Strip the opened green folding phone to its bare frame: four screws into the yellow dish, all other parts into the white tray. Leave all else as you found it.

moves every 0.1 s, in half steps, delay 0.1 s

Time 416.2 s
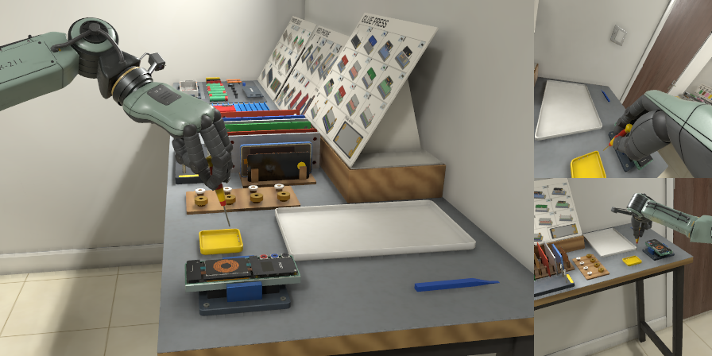C521 R479574448531595504575478438001t521545649i531567651m508563649r487550571e370538407

R564492452500560514500t501505499
R562496454498562514500t501506498i499493498m500499500r500500499
R556496454498558514500r500501499
R552496454500552512500r500501498
R552496456500548510500
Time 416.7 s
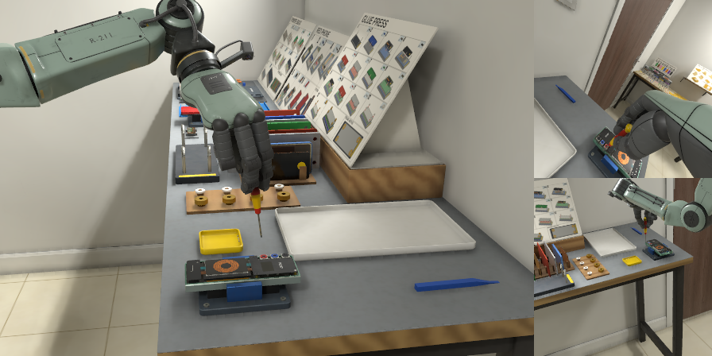C521 R495571435517598490536485408001t521545649i532567651m508563650r487550571e397530422

R543498463500542510500
R533498473500534508500
R527500477500530506500
R525500477500528506500
R527498475500528506500
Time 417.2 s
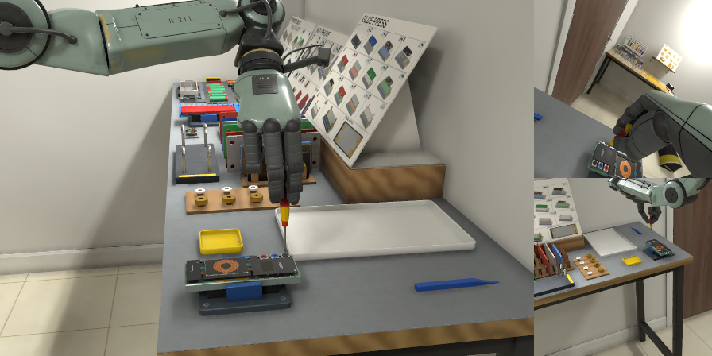C521 R505571425505599486500486401001t521545648i532566651m508562650r487551569e420516427

R523502479500528504500
R514508488500528502500
R504508498500522500500
R500502502500512500500
Rt501505499m500501500
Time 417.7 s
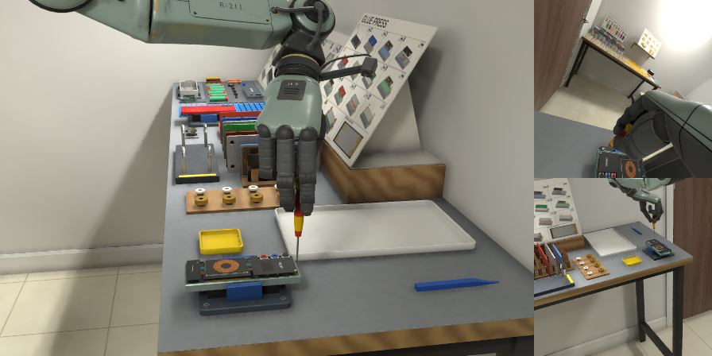C521 R510573421498599486476486404001t521545648i532566651m508562650r487551569e436500429

Rt501504499i498495498r500500501
R500500498
Rr500499502
hold
R500502500
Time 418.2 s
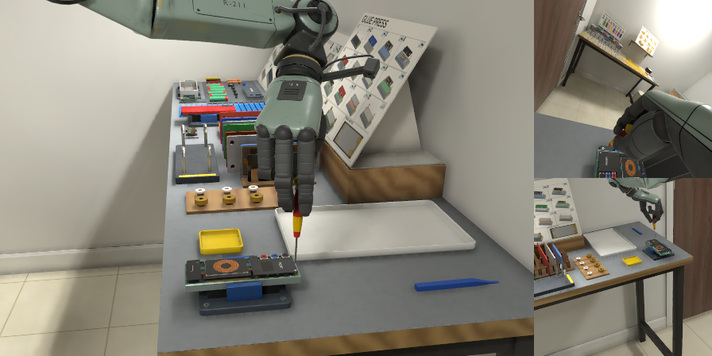C521 R510573421498599486474486405001t521544649i531566651m508563649r487551571e437499430

R500510500502498498500
R500514500
R498514500
R500508500
R500504500
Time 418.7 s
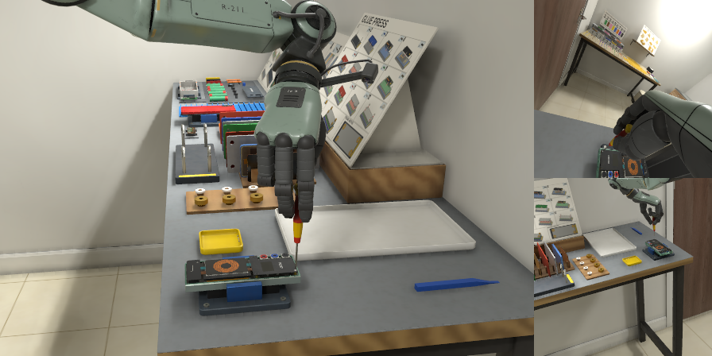C521 R510575421499599487475487404001t521544649i531567651m508563649r487550571e437499429

hold
hold
R498502500500486500500t501505498
R498502500500472500500t501505499
R496502500500466498500
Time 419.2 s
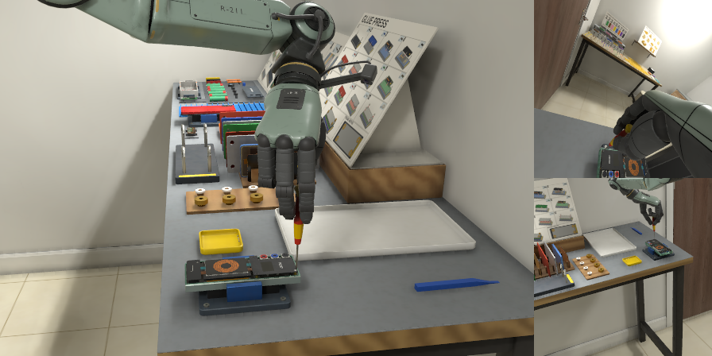C521 R510576421499599487479487403001t521544649i531567651m508563649r487550571e435502429

R494502500500460498500
R494502500500454500500t501506498i498494498r500500499
R496502500500450500500r500501499
R496502500500442500500r500501498
R494502498500436498500
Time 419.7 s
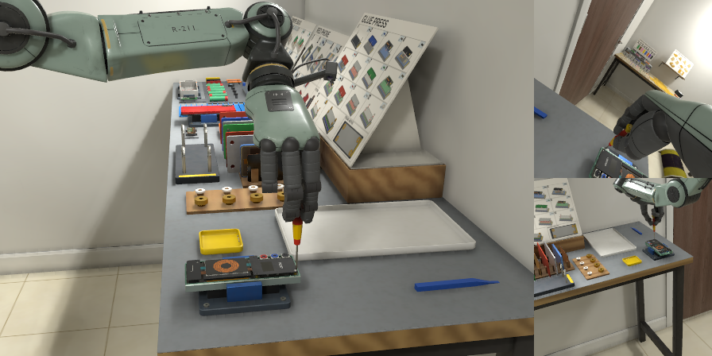C521 R509576421504599488518487402001t521545648i531567651m508563649r487550571e417519424

R492502496500432498500
R492502496500430498500
R494502496500430498500
R496502494500430500500
R498504496500434500500
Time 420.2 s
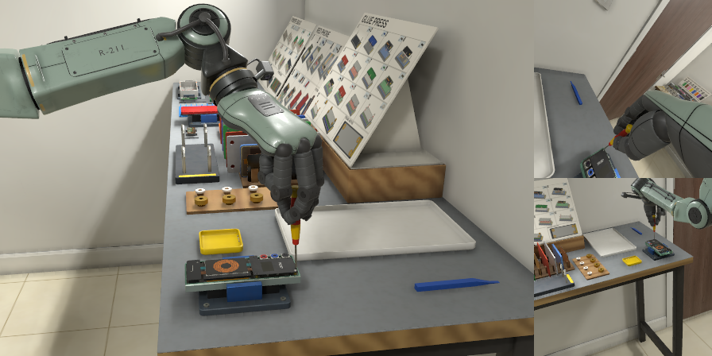C521 R507576420511599494577487437001t521545648i531567651m508563649r487551569e393533410

R498504496502438498500
R496502494502440498500
R498504494500444500500
R500504494500446500500
R500504496502448500500
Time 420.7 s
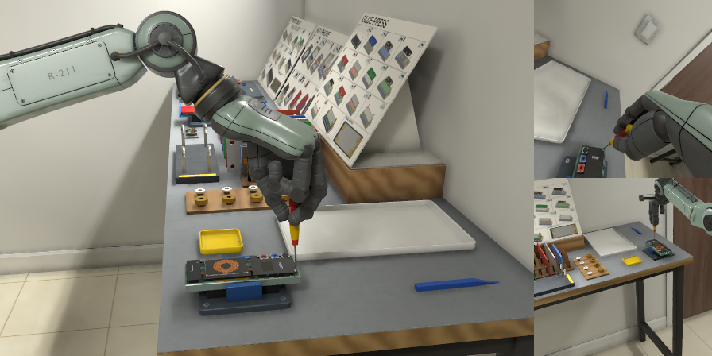C521 R507576419513599500598488484001t521545648i531567651m508563649r487551569e386536405

R500502496502448500500
R500502494502448500500
R502504494502448500500
R502504494502446500500
R504502496500442500500
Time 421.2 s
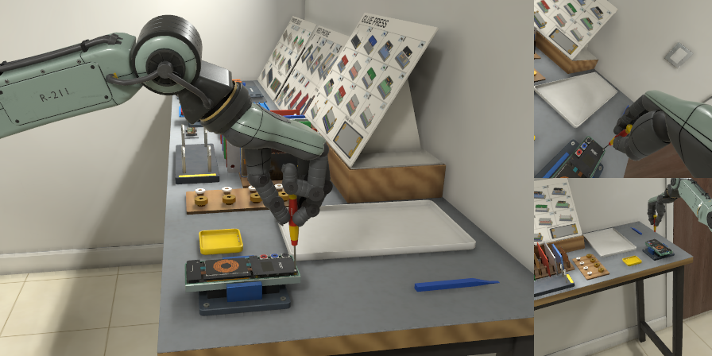C521 R507576418511599506594487532001t521545648i531567651m508563649r487551569e389535400

R504504496500438500500
R504504496502436502500
R504502494502432502500
R506502496500430502500
R508502498500432502500
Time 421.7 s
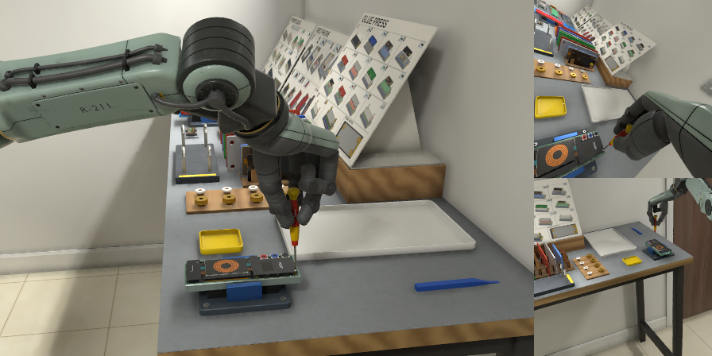C521 R508576417506599511560487579001t521545648i531567651m508563649r487551569e405529394

R506502498500436502500
R504502498500444502500
R504502500500450502500
R504502500500454500500
R504502500500460500500
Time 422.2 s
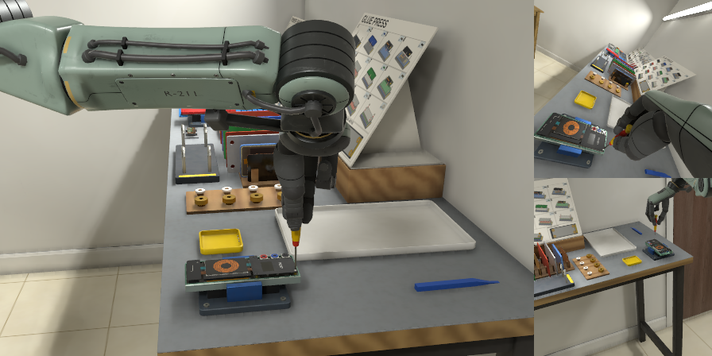C521 R509576417499599513508487599001t521545648i531567651m508563649r487551569e428514391

R504502500500470502500
R504502502500476502500
R502502502500476500500
R500500500500480500500t501504499i499494498
Rt501505499i499493498
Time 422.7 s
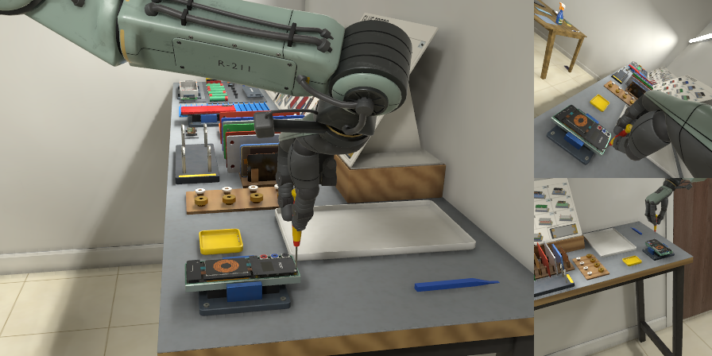C521 R510576417495599513478487597001t522545648i531567651m508563649r487551569e443497391

R502498500498502500500t500503499i499494498r500500501
R500492500498510500500t501504499
R498488502500520500500
R496490500500528500500r500499501
R496496500500534500500t501505499
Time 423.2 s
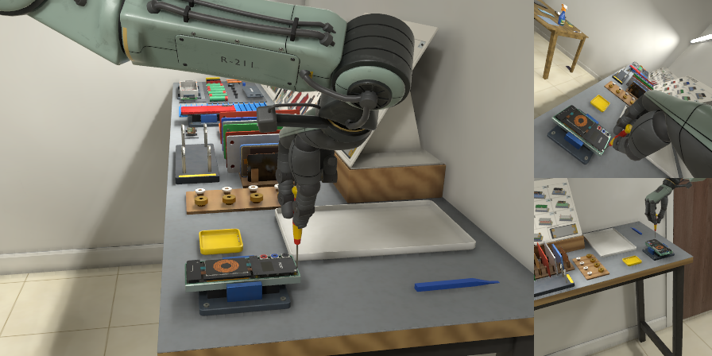C521 R510574417495599512482487598001t521544649i531566651m508563649r487551570e440501391

R498498500500536500500t501506498
R496498500502536500500i498494498
R496498500502534498500r500501499
R496498500500540500500
R496496502500552500500
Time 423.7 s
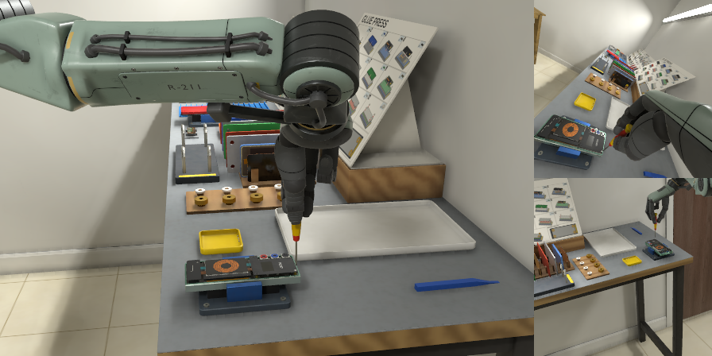C521 R509574417500599513514487598001t521545648i531567651m508563649r487550571e425516391

R494496504500558498500
R494496504500558498500
R494496504500560500500
R496500504500562500500
R496502504500564498500
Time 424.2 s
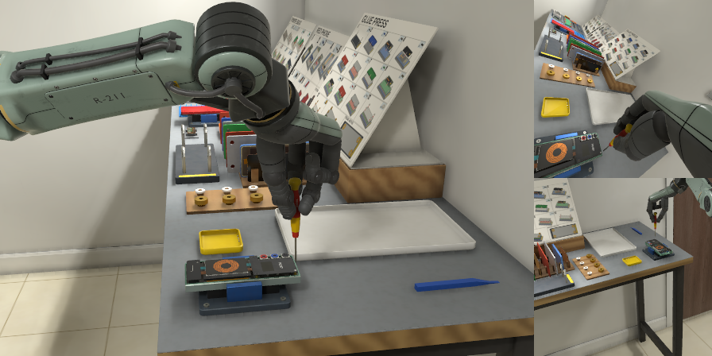C521 R508572417506599512563487577001t521545648i531567651m508563649r487551570e405529395

R496500504498562498500
R496500506498558500500
R498500506500556500500
R500502504498554498500
R500502504498554498500
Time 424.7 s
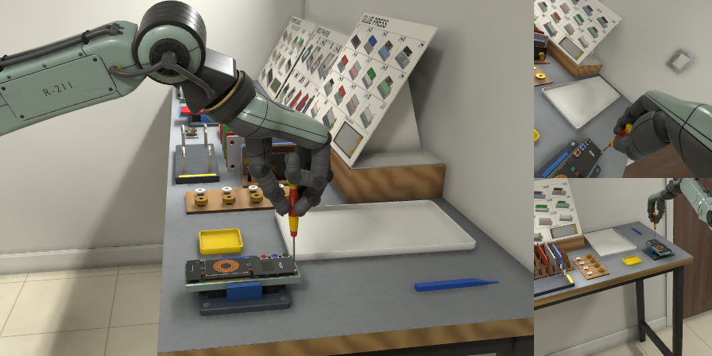C521 R507572418511599507595487529001t521545648i531567651m508563649r487551570e389535400

R500502506498554500500
R500502506498552502500
R500500506498552500500
R502500506498552500500
R502502506498554500500
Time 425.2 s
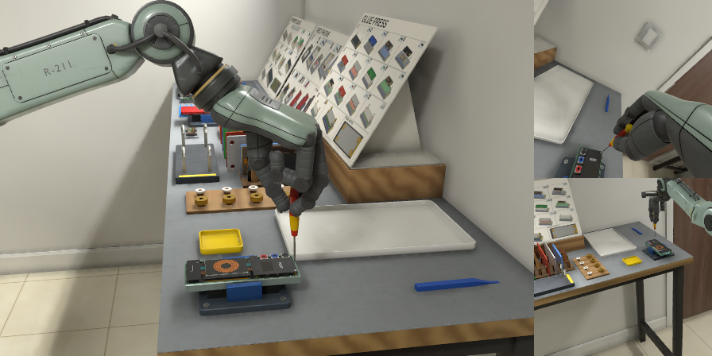C521 R507572419513599500597487479001t521545648i531567651m508563649r487551570e386536405

R504502504498560500500
R504500504498564502500
R504500506498564502500
R504500506498566502500
R506500504500570502500
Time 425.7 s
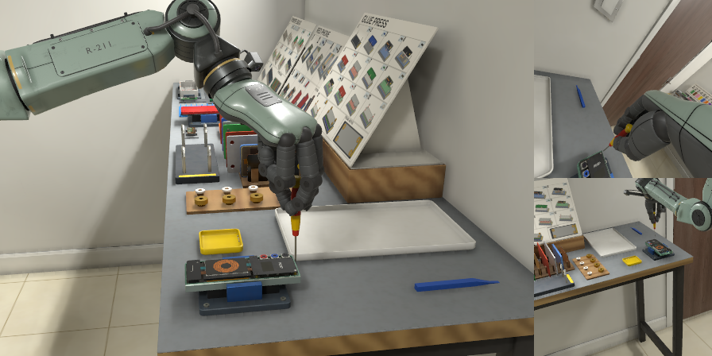C521 R508572420512599493570487430001t521545648i531567651m508563649r487551570e396532413

R506500504500572502500
R506500504500566504500
R504500504500556504500
R504498502500550504500
R504498500500548502500
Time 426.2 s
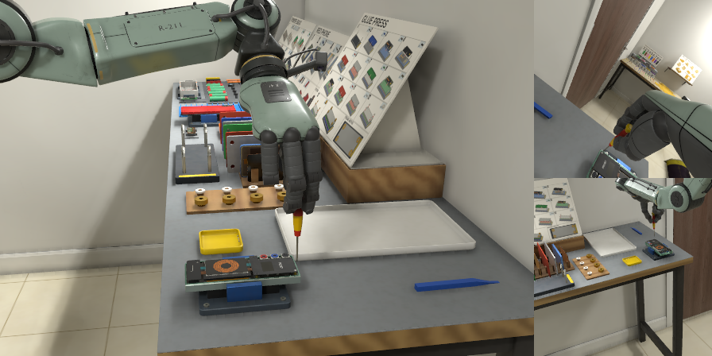C521 R509573421506599488516487402001t521545648i531567651m508563649r487551570e417519424

R504498500500546502500
R502500500500540502500
R502502500500532502500
R500502500500518502500
hold
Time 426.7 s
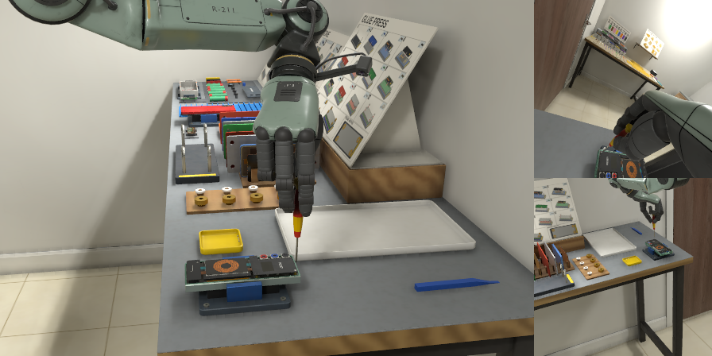C521 R509573421500599486477487404001t521545648i531567651m508563649r487551570e434502429

Rt501505499r500500499
R500498500502500500500t500504499i499495498r500499500
Rr500499501
hold
R500502500t501504499r500500502
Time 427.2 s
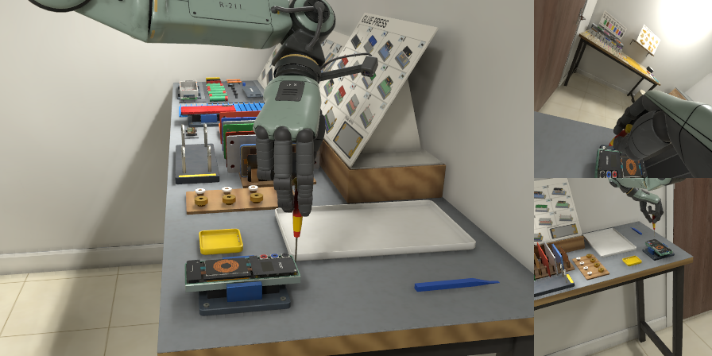C521 R509573421499599487474487404001t521544648i531567650m508563649r487550570e436501429

R500508498
R498512498500500498500
R498512498
R500510498
R502506500
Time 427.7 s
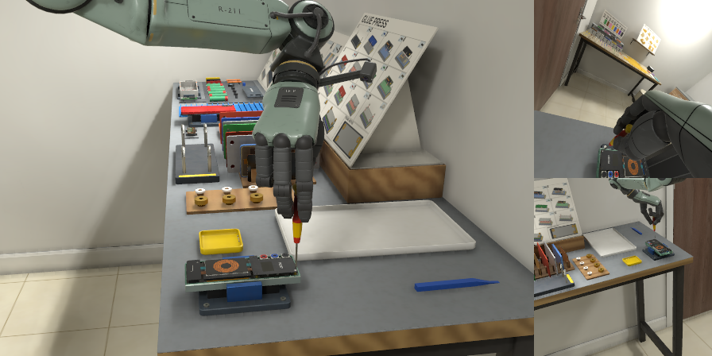C521 R509575420500599487474488404001t521544648i531567650m508563649r487550572e435501429

hold
Rt501505499
Ri498494498r500500499
Rt501506498
Rr500501498
R498502500500498500500
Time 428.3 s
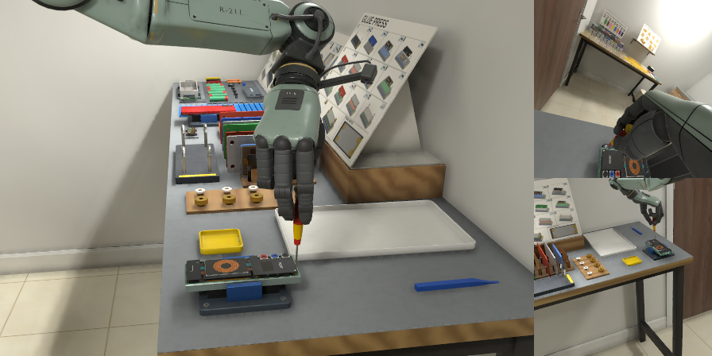C521 R510576420500599487474488404001t521545649i531567650m508563649r487550571e436500429

R498504500500484500500
R498504500500470500500
R494502500500464500500
R494504500500458500500
R494504500500452500500
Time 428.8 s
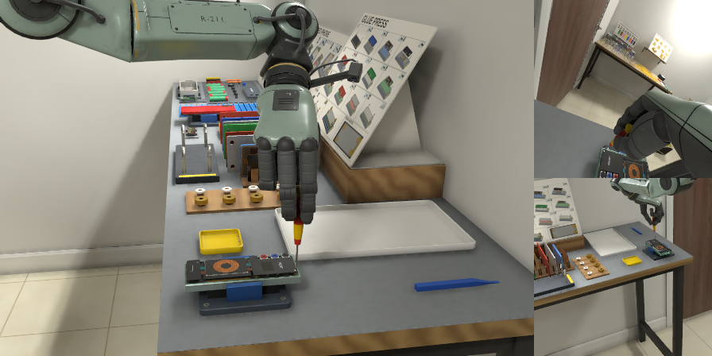C521 R509576420502599488492488401001t521545648i531567650m508563649r487551570e427510427

R494502498500448500500
R494504498500446500500
R494504498500438500500
R494502496500430498500
R492502496500428498500
